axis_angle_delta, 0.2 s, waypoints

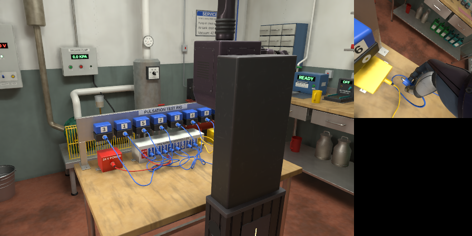R 407 -393 983, 15 35 -92, -7 -93 -36, 9, tips 13 27 105, 18 48 106, 3 48 105, -10 43 103, -23 44 92. Base. Camera -651 574 1414, 83 -47 -28, -49 -87 0

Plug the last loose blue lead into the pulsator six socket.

position: 1.8 0.0 0.1; rotation: 0.12 0.00 0.99 4.5; gripper: 0.0; thumb: 0.1 2.0 -0.8; index: -0.1 -1.1 -0.4; middle: 0.0 -0.5 -0.2; ring: 0.0 -0.2 -0.1; little: 0.0 0.0 0.0
base: 0.0 0.0 0.0
